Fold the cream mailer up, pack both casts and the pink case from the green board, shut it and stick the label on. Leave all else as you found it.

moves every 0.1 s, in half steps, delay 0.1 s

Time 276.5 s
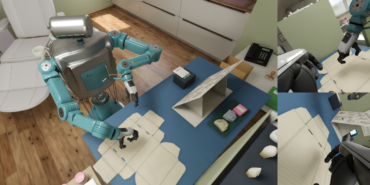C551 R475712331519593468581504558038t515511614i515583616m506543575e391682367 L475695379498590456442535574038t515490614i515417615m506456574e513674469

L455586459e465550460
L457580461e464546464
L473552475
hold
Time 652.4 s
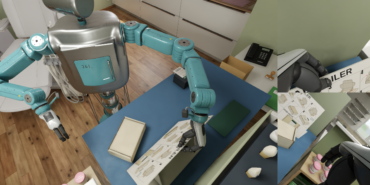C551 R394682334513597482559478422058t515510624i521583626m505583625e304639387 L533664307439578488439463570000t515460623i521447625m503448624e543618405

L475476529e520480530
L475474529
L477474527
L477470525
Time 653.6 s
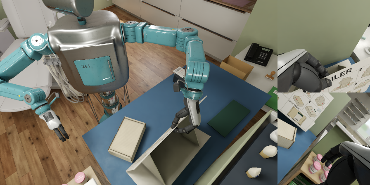C551 R394682334513597482559478422058t515510624i521583626m505583625e304638388 L525638317439578488439463570000t515460624i521448624m505447625e547608411

L500498500
hold
hold
L498498502 B497503500
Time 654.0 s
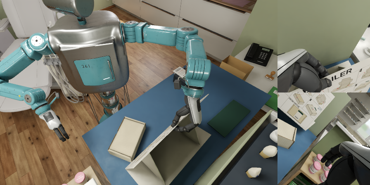C551 R394682334513597482559478422058t515510624i521583626m505583625e304638388 L525638317439578488439463570000t515460624i521448624m505447625e547608411

B491508500
L502498504 B485515500
B479521500
Li499515493m500511494 B474527500
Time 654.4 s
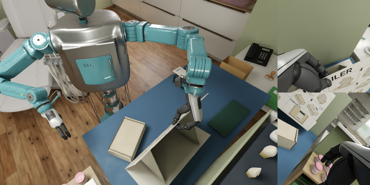C551 R397682339514597482559478422058t515510624i521583626m505583625e309638394 L528638322439578488439463570000t515460624i521448624m505447625e552608418

B469532500
B464537500
B460541500
B457544500
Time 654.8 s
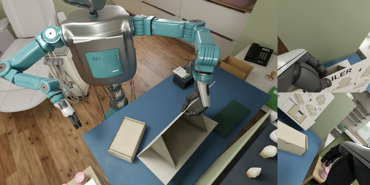C551 R410682355514597482559478422058t515510624i521583626m505583625e322638412 L540638338439578488439463570000t515460624i522448624m504448625e565608436

B454546500
B452548499
B451549499
B451550500
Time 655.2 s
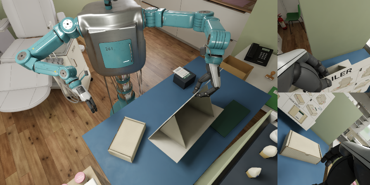C551 R426682379513597482559478422058t515510624i521583626m505583625e339638436 L557638361439578488439463570000t515460624i522448624m504448625e582608459

B451550500
B452548500
B454546500
B457544500
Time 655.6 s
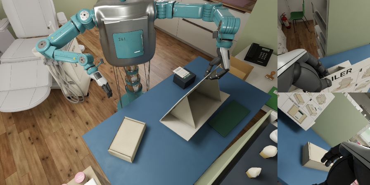C551 R445682403513597482559478422058t515510624i521583626m505583625e357638460 L575638386439578488439463570000t515460624i522448624m504448625e600608483

B461540499
B465536499
B469531500
B474526500
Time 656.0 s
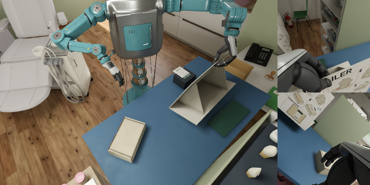C551 R459682423513597482559478422058t515510624i521583626m505583625e370638478 L589638405439578488439463570000t515460624i522448624m504448625e613608501

B480521500
Lt504473488m501511494 B485515500
B491509500
hold
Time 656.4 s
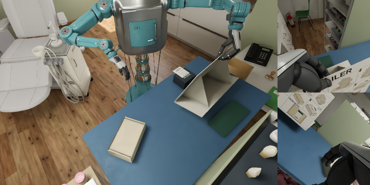C551 R466682432513597482559478422058t515510624i521583626m505583625e376638486 L596638414439578488439463570000t516460624i522448624m505448625e619608509

hold
hold
hold
hold
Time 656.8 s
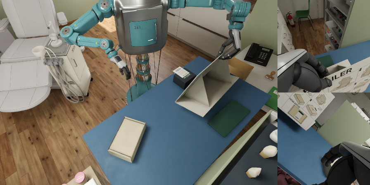C551 R465682432513597482559478422058t515510624i521583626m505583625e376638486 L596638414439578488439463570000t516460624i522448624m505447625e619608509

hold
hold
L500528502500502500500
L502556504500506500500
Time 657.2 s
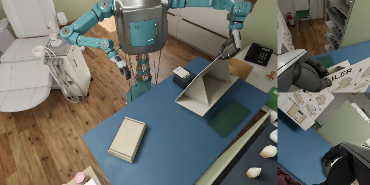C551 R466682432513597482559478422058t515510624i521583626m505583625e376638486 L596638414439578488439463570000t516460624i522448624m505448625e619609509

L504568504500506500500
L502562504500506500500t504473487m500512493
L500554504
L502542500
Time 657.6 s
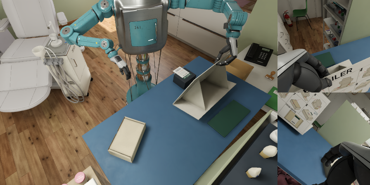C551 R466682432513597482559478422058t515510624i521583626m505583625e376638486 L596652415439578491442463573000t516460624i522448624m508448625e621614511

L509530491502500504500
L514524482507500507500
L519518476511500509500
L523516473511500509500
